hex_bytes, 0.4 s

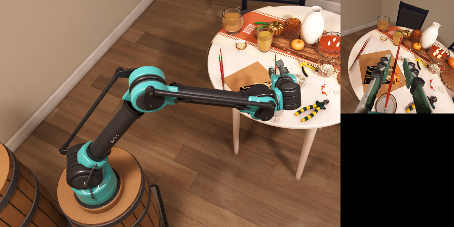R 276 1107 1031, 4 44 90, 100 0 -4, 30. Camera 1339, -11 79 61, 99 13 0

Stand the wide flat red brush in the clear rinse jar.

8447F5657801800800BDB
